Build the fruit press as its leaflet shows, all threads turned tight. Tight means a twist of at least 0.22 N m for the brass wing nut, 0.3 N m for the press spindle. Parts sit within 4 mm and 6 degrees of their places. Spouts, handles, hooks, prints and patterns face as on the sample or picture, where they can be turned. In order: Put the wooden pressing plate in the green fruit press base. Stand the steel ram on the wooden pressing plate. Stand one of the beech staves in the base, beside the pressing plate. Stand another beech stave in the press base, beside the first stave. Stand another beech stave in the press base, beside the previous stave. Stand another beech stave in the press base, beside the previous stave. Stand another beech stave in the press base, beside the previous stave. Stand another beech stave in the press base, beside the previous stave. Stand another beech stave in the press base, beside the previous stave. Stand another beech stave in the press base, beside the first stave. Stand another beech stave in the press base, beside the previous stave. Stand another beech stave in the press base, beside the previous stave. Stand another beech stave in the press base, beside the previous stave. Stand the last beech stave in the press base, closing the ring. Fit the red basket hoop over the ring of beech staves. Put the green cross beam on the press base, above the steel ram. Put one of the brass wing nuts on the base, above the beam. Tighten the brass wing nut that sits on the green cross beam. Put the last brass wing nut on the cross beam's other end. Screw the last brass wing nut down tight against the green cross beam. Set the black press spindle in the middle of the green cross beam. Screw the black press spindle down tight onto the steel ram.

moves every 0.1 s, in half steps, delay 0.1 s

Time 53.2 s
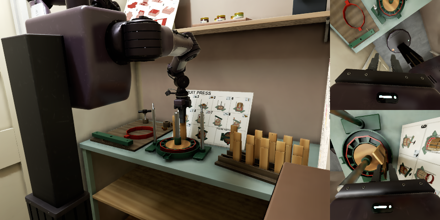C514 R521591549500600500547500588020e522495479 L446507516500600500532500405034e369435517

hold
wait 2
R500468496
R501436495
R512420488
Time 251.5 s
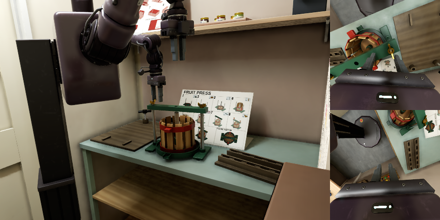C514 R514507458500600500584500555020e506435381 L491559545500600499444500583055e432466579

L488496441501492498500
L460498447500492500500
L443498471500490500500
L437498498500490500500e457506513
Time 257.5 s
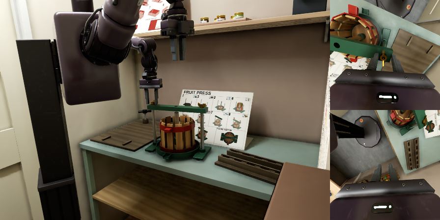C514 R514507457500600500584500555020e506435381 L482563547500600500405500531038e421470582

hold
hold
hold
hold
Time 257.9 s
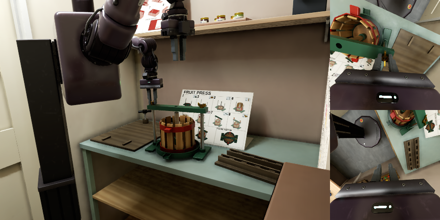C514 R514507457500600500584500555020e506435381 L482563547501600500405501531018e421470582

hold
L493498501502536501500e504490497
L493498501502574501500
L493498501502588501500
L494498499501590503500e509488496
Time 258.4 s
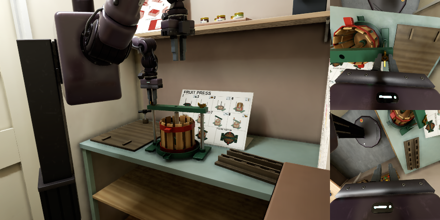C514 R514507457500600500584500555020e506435381 L482563547501600500427501568018e421469582

L494498499501592503500
L495500502500592500500
L496500500500590500500e504490497
L496500500500584500500
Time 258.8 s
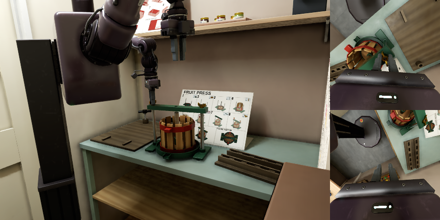C514 R514507457500600500583500555020e506435381 L482563547501600500485500599018e422467581

L496500500502554501500
L494500499502524501500
hold
L494500499500506500500
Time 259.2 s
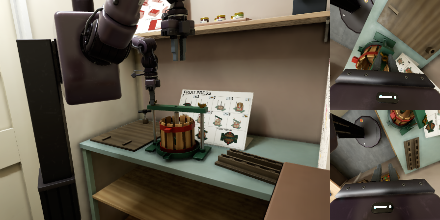C514 R514507457500600500584500555020e506435381 L482563547500600500507500600018e422467581

L494500499500506500512
hold
hold
hold
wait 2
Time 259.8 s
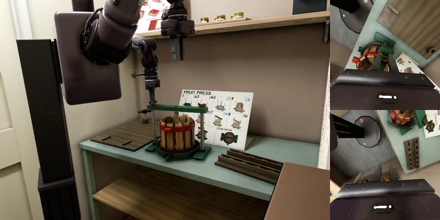C514 R514507457500600500584500555020e506435381 L482563547500600500509500600030e422467581

L498498499
hold
L499498497500500500500
hold
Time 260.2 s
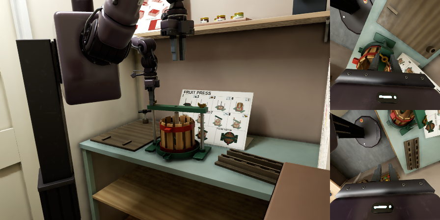C514 R514507457500600500584500555020e506435381 L481563547500600500510500600030e422467581

hold
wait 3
L501500498
hold
hold
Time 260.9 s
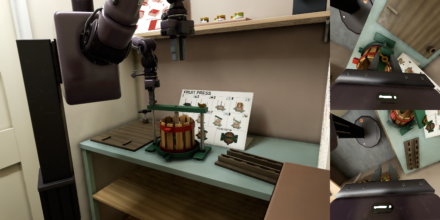C514 R514507457500600500584500555020e506435381 L482564547500600500510500600030e422467581

hold
L498470499
L496442503500498500517
L491434520500494500500
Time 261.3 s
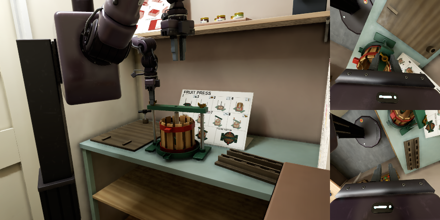C514 R514507457500600500584500555020e506435381 L482559547500600500509500600030e420465580

L486444543500488500500
L483472566500478500500e456506501
L480504583500472500500
L480528584500470500500
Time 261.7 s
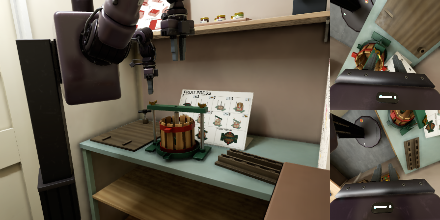C514 R513507457500600500584500555020e506435381 L479551558501600500497500600047e409467581

L482540575502470501500
L487538554502478501500
L492526532502478501500
L495512513502450501500
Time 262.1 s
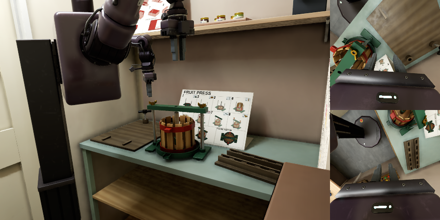C514 R514507458500600500584500555020e506435381 L476559573500600500477500597047e405473582

L499502502500416500500e504500500
L499498497500400500500
L499498497500398500500
L499498497500398500500
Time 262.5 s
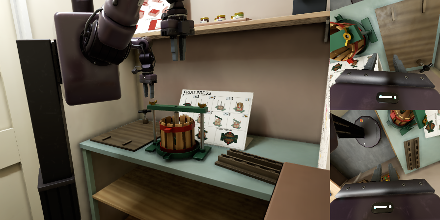C514 R514507457500600500584500555020e506435381 L476560574500600500425500566047e405475583

L499498497502398501500e504498502
L497498496502398501500
L498498495500398500500
L498498495500396500500e504500500
